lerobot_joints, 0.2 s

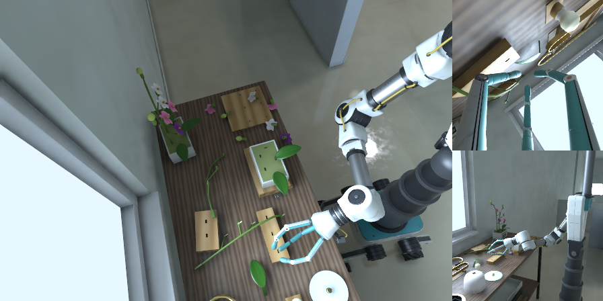R joints 30 11 -75 103 -23 -72 51, 592 144 98, 84 23 -50, 38 41 83, 34, tips 0 -24 200, 20 12 200, -20 11 199. Torso joints 403. Base. Camera 686 281 1079, 1 -48 -88, -98 18 -10
{"j1.pos": 30.5, "j2.pos": 11.4, "j3.pos": -75.0, "j4.pos": 102.9, "j5.pos": -22.7, "j6.pos": -71.8, "j7.pos": 50.8, "grip.pos": 20, "thumb_x.pos": 0.0, "thumb_y.pos": -23.8, "thumb_z.pos": 199.6, "index_x.pos": 20.5, "index_y.pos": 11.6, "index_z.pos": 199.8, "middle_x.pos": -20.3, "middle_y.pos": 11.4, "middle_z.pos": 199.4, "t1.pos": 402.7, "forward.pos": 0.0, "left.pos": 0.0, "turn_left.pos": 0.0}

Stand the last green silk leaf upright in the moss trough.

{"j1.pos": 26.0, "j2.pos": 3.0, "j3.pos": -66.4, "j4.pos": 95.2, "j5.pos": -21.3, "j6.pos": -71.0, "j7.pos": 66.9, "grip.pos": 20, "thumb_x.pos": 0.0, "thumb_y.pos": -23.9, "thumb_z.pos": 199.6, "index_x.pos": 20.8, "index_y.pos": 12.1, "index_z.pos": 199.7, "middle_x.pos": -20.4, "middle_y.pos": 11.4, "middle_z.pos": 199.3, "t1.pos": 402.8, "forward.pos": 0.0, "left.pos": 0.0, "turn_left.pos": 0.0}
